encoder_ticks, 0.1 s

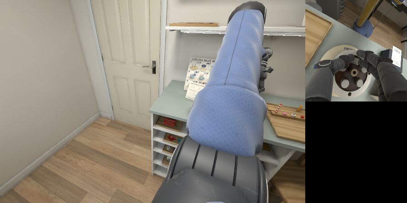R joints -6 118 -100 59 -57 102 -9, -70 -1021 163, 2 59 -81, 87 39 31, 8, tips 0 -16 175, 15 9 177, -15 21 178. Torso joints 621. Base. Head -60 32. Camera 96 -89 559, 43 -73 -53, -86 -51 0
1984,3395,911,2715,1399,3208,1949,8,0,-16,175,15,9,177,-15,21,178,621,0,0,2048,1370,2408

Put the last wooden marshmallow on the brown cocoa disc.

1977,3400,909,2716,1406,3215,1951,19,0,-21,176,15,19,178,-15,23,178,622,0,0,2048,1370,2408
